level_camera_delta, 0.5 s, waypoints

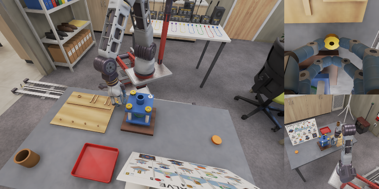R -98 576 469, 21 98 -3, 15 0 99, 22, tips 18 -18 146, 18 20 146, -18 6 143, -18 -5 143. Base. Camera 1422, 3 73 68, 100 -4 0

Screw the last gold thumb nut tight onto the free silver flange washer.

R513361497500499500485t500517493i500475490m500488494r500512494 B500500500
